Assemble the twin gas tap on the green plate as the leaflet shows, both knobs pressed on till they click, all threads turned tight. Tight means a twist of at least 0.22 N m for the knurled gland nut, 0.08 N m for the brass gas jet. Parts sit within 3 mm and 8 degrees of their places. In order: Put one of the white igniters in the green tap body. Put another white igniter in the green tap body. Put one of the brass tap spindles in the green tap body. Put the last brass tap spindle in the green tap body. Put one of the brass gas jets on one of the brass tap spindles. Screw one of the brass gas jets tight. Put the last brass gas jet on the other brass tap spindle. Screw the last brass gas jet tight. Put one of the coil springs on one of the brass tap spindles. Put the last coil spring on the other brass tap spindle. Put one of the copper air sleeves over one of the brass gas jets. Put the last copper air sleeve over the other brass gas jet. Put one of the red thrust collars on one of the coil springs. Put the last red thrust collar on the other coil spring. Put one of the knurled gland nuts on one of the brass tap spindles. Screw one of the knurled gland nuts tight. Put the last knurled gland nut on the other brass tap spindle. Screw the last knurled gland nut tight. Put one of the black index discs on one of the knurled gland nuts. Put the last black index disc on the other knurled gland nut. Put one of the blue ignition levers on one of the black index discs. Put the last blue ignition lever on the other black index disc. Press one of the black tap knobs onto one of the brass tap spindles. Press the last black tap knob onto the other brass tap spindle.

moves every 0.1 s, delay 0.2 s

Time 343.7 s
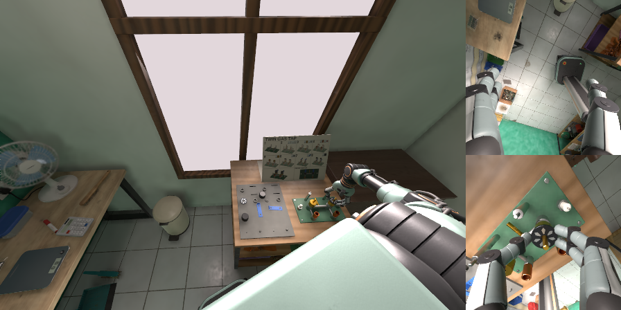C546 R639692350503600496579495440035t500474646i512525647m488526647e618593286 L364584255500600501590499543127t500575645i512426647m488426647e371560182 E474546

Rt500494500i500506500m500506500
hold
hold
Rm500501500
R501497499i500501500
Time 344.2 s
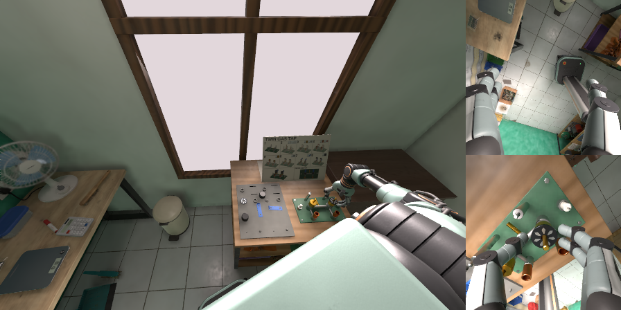C546 R639692350503600496579495439047t500467646i512531647m488532647e618594286 L365584255500600502590499543127t500575645i512426647m488426647e371560182 E474546

R501486499
R500475499t500499500i500502500m500501500
R494471500
R485473502500501500500i500501500
R468481506500502501500
R453490509500503501500
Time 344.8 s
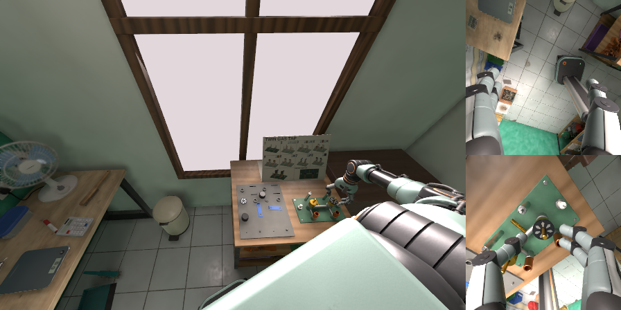C546 R638683350504600496579495440049t500467645i512533647m488533647e623583286 L364584255500600502590499543127t500575645i512426647m488426647e371560182 E474546

R444497510500503500500
R442501510500504500500
R441503510501504501500
R440505509501503501500
R440507507500503500500
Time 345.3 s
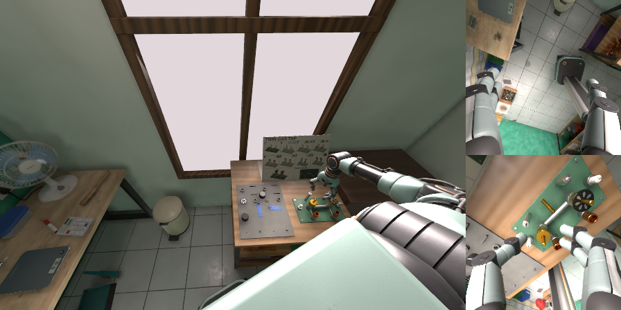C546 R610679356503600496575495435049t500466645i512533647m488533647e620591286 L365584255500600501590499543127t500575645i512426647m488426647e371560182 E474546

R440508507500504500500
R441508506501504500500
R440509505501504500500
R441511504500504500500
R442512503500503500500
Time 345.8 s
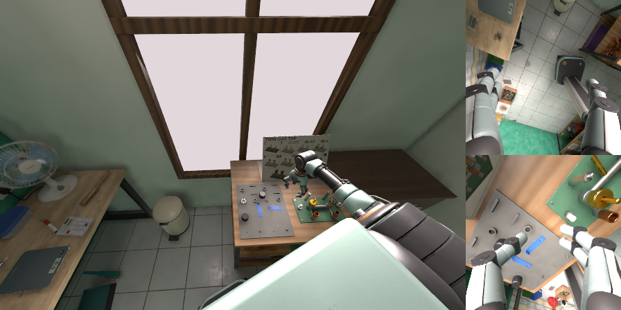C546 R577684360503600497571496429049t500466645i512533647m488533647e597614288 L365584255500600501590499543127t500575645i512426647m488426647e371560182 E474546

R440513501501503501500
R442513500501503500500
R441515499500504500500
R443515498500503500500
R447515495501503500500
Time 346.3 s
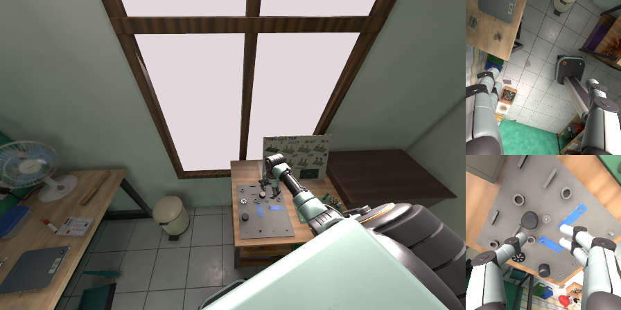C546 R548690362502600497567496426049t500466645i512533647m488533647e574625289 L365584255500600501590499543127t500575645i512426647m488426647e371560182 E474546

R455514493
R468512492501502501500
R480509492
R491505495
R499500499500500500500
